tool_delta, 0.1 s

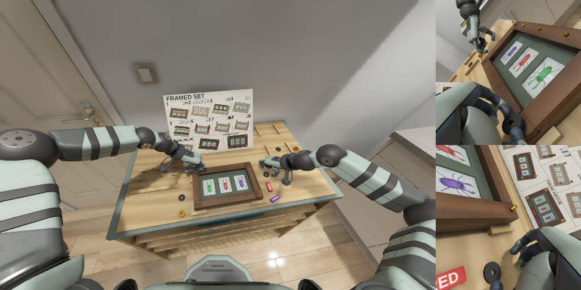R 224 568 360, 1 100 0, -64 1 77, 27, tips 13 12 91, 13 67 92, 5 37 63, -9 34 56. L -97 542 350, 2 100 -6, -99 1 -17, 12, tips 14 -21 90, 15 -55 92, 5 -38 54, -9 -36 48. Base. Head 0 47. Camera 1451, 0 73 68, 100 0 0

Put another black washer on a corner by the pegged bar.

R499500504500500500497t500503499i500497499m500500499r500500499 L499499507500500500488t499497498i501506498m500500500r500500500 B500500500
